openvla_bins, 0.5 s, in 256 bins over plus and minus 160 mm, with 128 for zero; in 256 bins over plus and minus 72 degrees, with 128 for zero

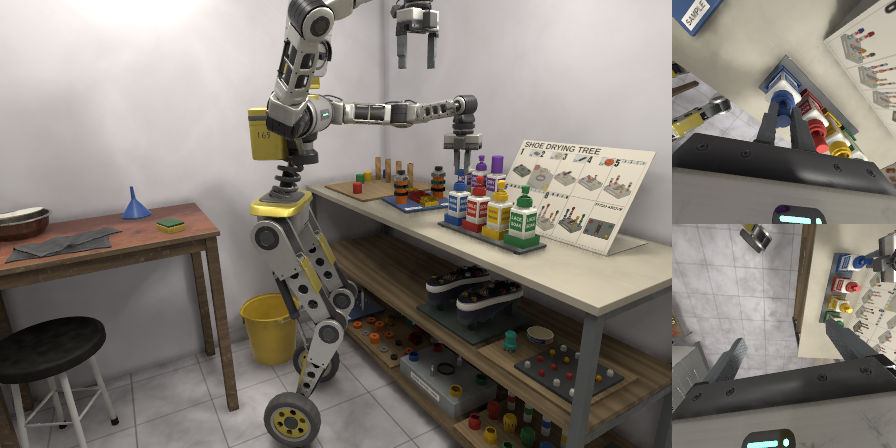R 205 -402 1069, 5 95 30, 72 -24 65, 110. L 410 -172 1394, 4 95 30, 84 13 -53, 18. Base. Camera 1231, -4 -95 -30

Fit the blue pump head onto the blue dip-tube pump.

128 128 128 128 128 128 255 128 152 137 128 128 128 0 128 128 128
